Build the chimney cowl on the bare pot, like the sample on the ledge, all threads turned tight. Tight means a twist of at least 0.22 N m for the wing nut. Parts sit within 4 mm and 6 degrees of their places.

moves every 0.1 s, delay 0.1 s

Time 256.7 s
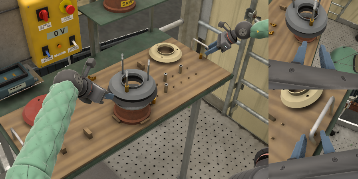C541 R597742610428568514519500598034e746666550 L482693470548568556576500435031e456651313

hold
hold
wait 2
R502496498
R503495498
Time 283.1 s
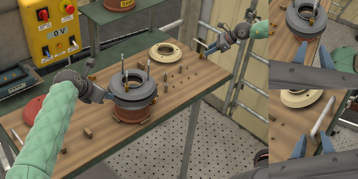C541 R597742610428568514519500598034e746666551 L482693470548568556576500435031e456651313

R503495499
R501497499e495497503
R498500499e492497505
Re492498505
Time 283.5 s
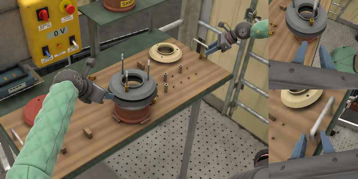C541 R597742610428568514519500598034e746666550 L482693470548568556576500435031e456651313

R499500499
hold
hold
R502496498
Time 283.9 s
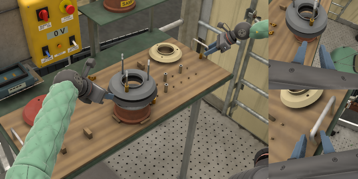C541 R597742610428568514519500598034e745665551 L482693471548568556576500435031e456651313

R504495498
R502497499
R498500500
hold
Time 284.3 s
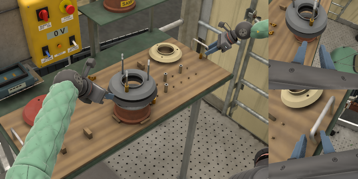C541 R597742610428568514519500598034e746666550 L482693470548568556576500435031e456651313

hold
hold
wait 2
R502497498
R503496498
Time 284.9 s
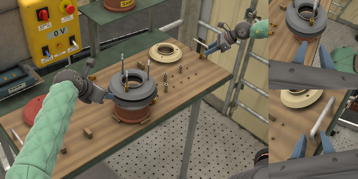C541 R597742610428568514519500598034e746666551 L482693470548568556576500435031e456651313

R501498499
R498500499
R497501499
hold
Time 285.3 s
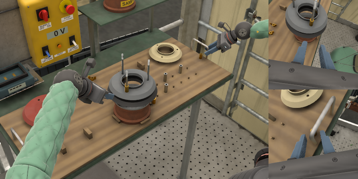C541 R597742610428568514519500598034e746666551 L482693470548568556576500435031e456651313

hold
hold
hold
R502496499
R503495499
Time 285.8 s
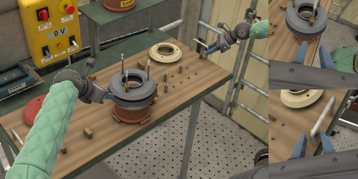C541 R597742610428568514519500598034e746666551 L482693470548568556576500435031e456651313

R502497499
R499500499
R498501499
hold
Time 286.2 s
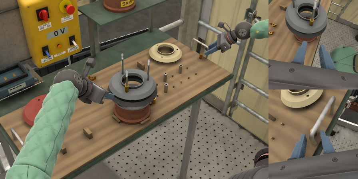C541 R597742610428568514519500598034e746666551 L482693470548568556576500435031e456651313

hold
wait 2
R502496499
R503495499
R501497499
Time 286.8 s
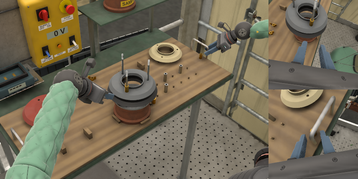C541 R597742610428568514519500598034e746666551 L482693471548568556576500435031e456651313

R498500499
R497501499
hold
hold
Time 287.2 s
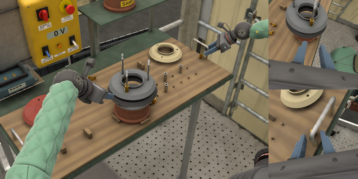C541 R597742610428568514519500598034e746666551 L482693471548568556576500435031e456651313

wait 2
R502496498
R503495498
R501498499
R498501499
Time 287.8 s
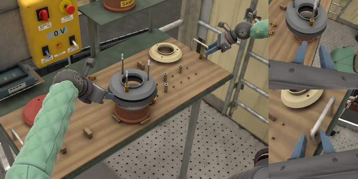C541 R597741610428568514519500598034e746666550 L482693471548568556576500435031e456651313

hold
hold
hold
hold
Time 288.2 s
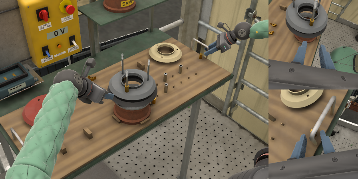C541 R597742610428568514519500598034e746666551 L482693471548568556576500435031e456651313

hold
R502497499
R503496499
R501497499
R498500500
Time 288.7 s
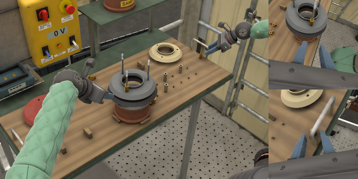C541 R598742610428568514519500598034e746666550 L482693471548568556576500435031e456651313

hold
hold
hold
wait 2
R502497498
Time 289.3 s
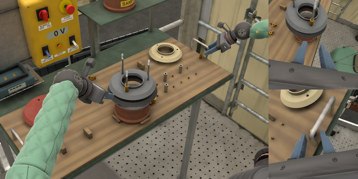C541 R597742610428568514519500598034e746666551 L482693471548568556576500435031e456651313

R503495498
R501497499
R498500499
R497501499
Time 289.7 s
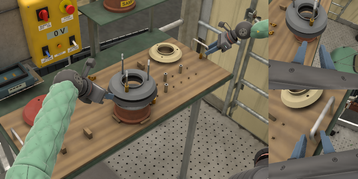C541 R598741610428568514519500598034e747666550 L482693470548568556576500435031e456651313

hold
hold
R501498499
hold
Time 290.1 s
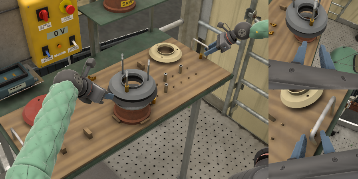C541 R597742610428568514519500598034e746666551 L482693471548568556576500435031e456651313

hold
R502497499
R503495499
R501497500
R498500500
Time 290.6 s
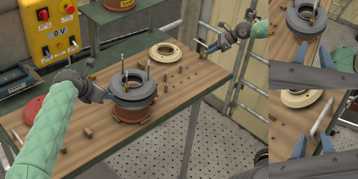C541 R598741610428568514519500598034e747666550 L482693471548568556576500435031e456651313

hold
R499500499
hold
hold
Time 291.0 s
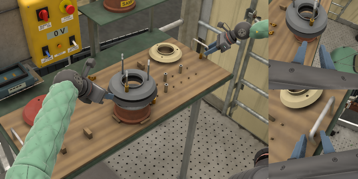C541 R597742611428568514519500598034e746666551 L482693471548568556576500435031e456651313

R502496498
R504495498
R502497499
R498500500
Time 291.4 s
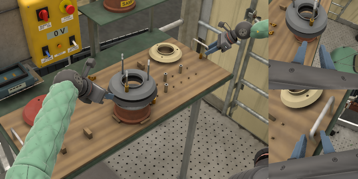C541 R598741610428568514519500598034e747666550 L482693470548568556576500435031e456651313

hold
hold
hold
hold
hold
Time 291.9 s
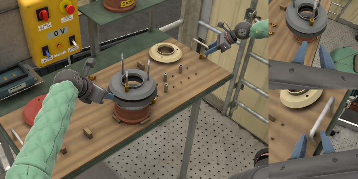C541 R597742611428568514519500598034e746666551 L482693470548568556576500435031e456651313

R502497498
R503496498e496496502
R501498499
R497500499
hold
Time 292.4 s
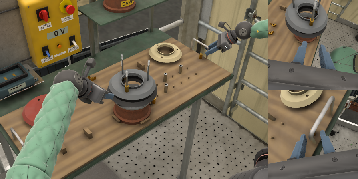C541 R598742610428568514519500598034e746665550 L482693470548568556576500435031e456651313

hold
hold
hold
hold
R502496499
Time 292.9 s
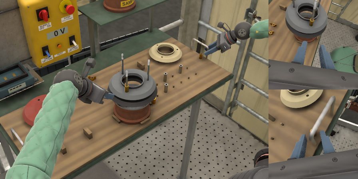C541 R597742610428568514519500598034e746665551 L482693471548568556576500435031e456651313

R503495498
R501497498
R498500499
R498501499
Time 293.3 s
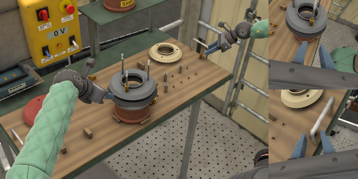C541 R597742610428568514519500598034e746665550 L482693470548568556576500435031e456651313

R499500499
hold
hold
R502496499
R503495498
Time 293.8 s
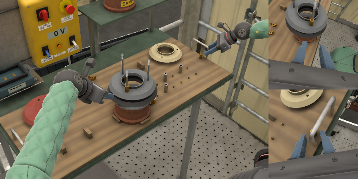C541 R597742610428568514519500598034e746665551 L482693471548568556576500435031e456651313

R501497498
R498500499
hold
hold
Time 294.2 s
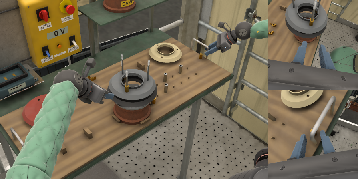C541 R597742610428568514519500598034e746665551 L482693470548568556576500435031e456651313

hold
R500498499
hold
R502497499
R503496498
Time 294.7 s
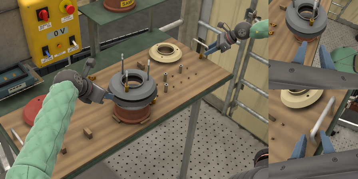C541 R597742610428568514519500598034e746665551 L482693470548568556576500435031e456651313

R501497499
R498500499
hold
hold
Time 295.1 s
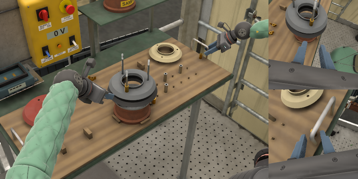C541 R597742610428568514519500598034e746665551 L482693470548568556576500435031e456651313

hold
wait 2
R502497499
R503496499
R501498499
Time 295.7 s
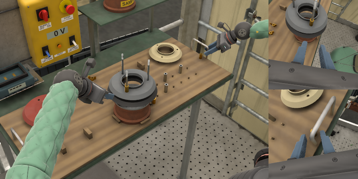C541 R597742610428568514519500598034e746665551 L482693471548568556576500435031e456651313

R498500499
hold
hold
R500499499
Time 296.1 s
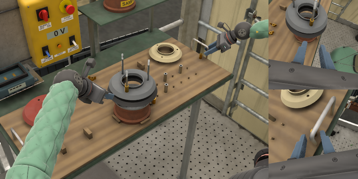C541 R597742610428568514519500598034e746665551 L482693470548568556576500435031e456651313

hold
R501498499
R502496499
R503495498
R501498499
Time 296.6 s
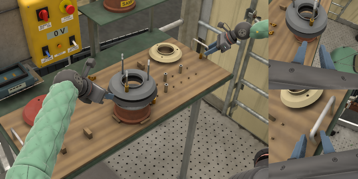C541 R597742610428568514519500598034e746666551 L482693471548568556576500435031e456651313

R499501499
R498501499
hold
R500498499
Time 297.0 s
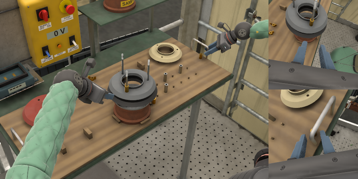C541 R597742610428568514519500598034e746666551 L482693471548568556576500435031e456651313

hold
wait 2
R502497499
R503496499
R501497499
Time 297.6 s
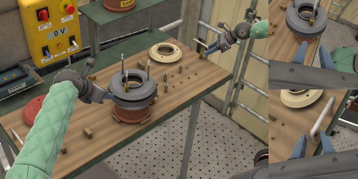C541 R597742610428568514519500598034e746666551 L482693471548568556576500435031e456651313

R498500499
hold
hold
hold
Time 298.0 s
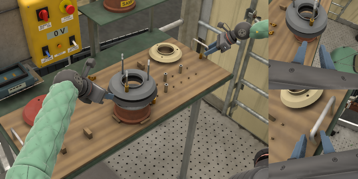C541 R597742610428568514519500598034e746666551 L482693471548568556576500435031e456651313

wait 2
R501497499
R503496498
R501497498
R498500499
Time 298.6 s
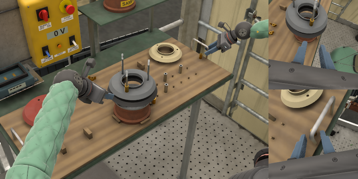C541 R598742610428568514519500598034e746666550 L482693471548568556576500435031e456651313

hold
hold
hold
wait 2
R502497499
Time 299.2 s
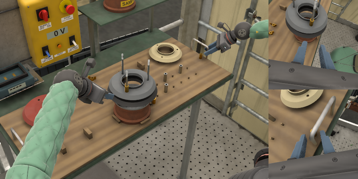C541 R597742610428568514519500598034e746666551 L482693471548568556576500435031e456651313

R503496499
R501497499
R498500499
hold
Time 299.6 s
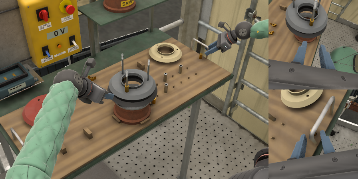C541 R597742610428568514519500598034e746666550 L482693470548568556576500435031e456651313

hold
hold
hold
hold
R502497499
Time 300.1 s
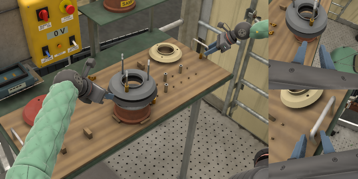C541 R597742610428568514519500598034e746666551 L482693470548568556576500435031e456651313

R503496499
R501497500
R498500500
hold
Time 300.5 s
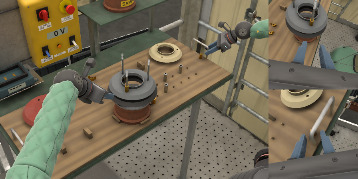C541 R597742610428568514519500598034e746666550 L482693470548568556576500435031e456651313

hold
hold
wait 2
R502497498
R503496498
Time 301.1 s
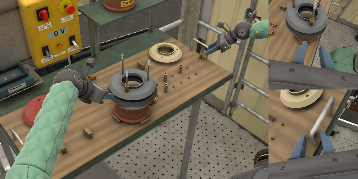C541 R597742610428568514519500598034e746666551 L482693470548568556576500435031e456651313

R501497499
R498500499
R497501499
hold
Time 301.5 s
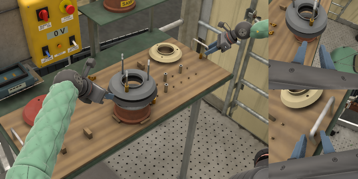C541 R597742610428568514519500598034e746666551 L482693470548568556576500435031e456651313

hold
hold
hold
R502496498
R503495498
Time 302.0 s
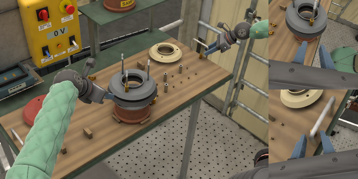C541 R597742610428568514519500598034e746666551 L482693470548568556576500435031e456651313

R501497498
R498501499
hold
hold
